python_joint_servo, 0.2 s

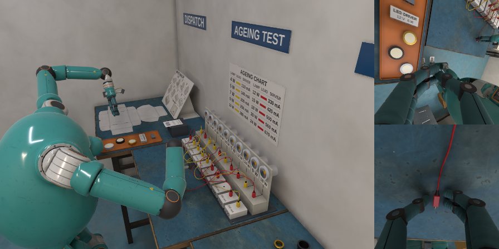R joints 61 44 -48 104 66 -100 159, 442 -146 17, -3 1 -100, -11 -99 0, 23, tips 0 -21 145, 12 20 146, -12 19 147. L joints 70 113 -62 104 -40 77 -87, 359 395 229, -2 -51 -86, -3 -86 51, 0, tips 0 5 144, 12 -3 146, -12 -3 146. Torso joints 460. Base. Camera 36 -984 824, 44 78 -45, 86 -51 -3
right.servo_j([1.073, 0.765, -0.844, 1.808, 1.150, -1.742, 2.771])
right.gripper.move(0.023)
right.move_thumb(0.000, -0.021, 0.145)
right.move_index(0.012, 0.020, 0.146)
right.move_middle(-0.012, 0.019, 0.147)
left.servo_j([1.226, 1.975, -1.091, 1.822, -0.707, 1.352, -1.521])
left.gripper.move(0.000)
left.move_thumb(0.000, 0.005, 0.144)
left.move_index(0.012, -0.003, 0.146)
left.move_middle(-0.012, -0.003, 0.146)
torso.move(0.460)
base.move(0.000, 0.000, 0.000)

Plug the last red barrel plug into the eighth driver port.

right.servo_j([1.073, 0.763, -0.843, 1.803, 1.152, -1.738, 2.767])
right.gripper.move(0.007)
right.move_thumb(0.000, -0.011, 0.145)
right.move_index(0.012, 0.010, 0.146)
right.move_middle(-0.012, 0.015, 0.147)
left.servo_j([1.228, 1.977, -1.089, 1.822, -0.705, 1.353, -1.522])
left.move_thumb(0.000, 0.004, 0.144)
left.move_index(0.012, -0.002, 0.145)
left.move_middle(-0.012, -0.002, 0.146)
